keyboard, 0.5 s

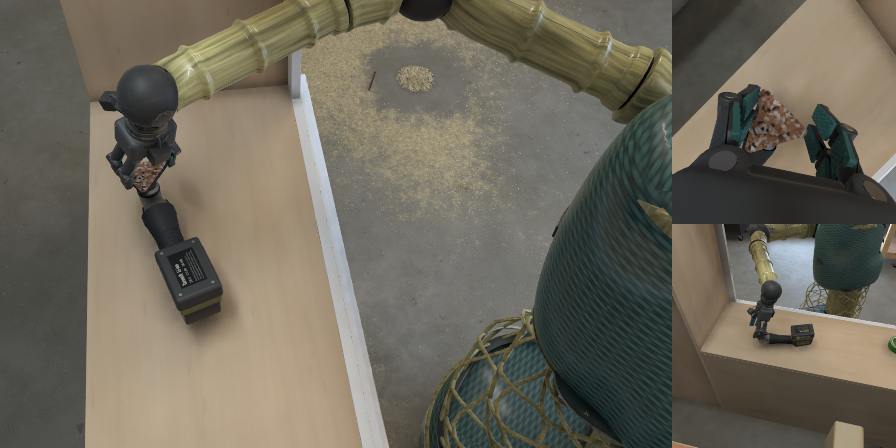R -274 964 812, -21 94 26, 77 0 64, 69. Camera 1846, 4 81 59, 100 -5 0

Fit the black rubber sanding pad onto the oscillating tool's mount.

> a1 r2 x10
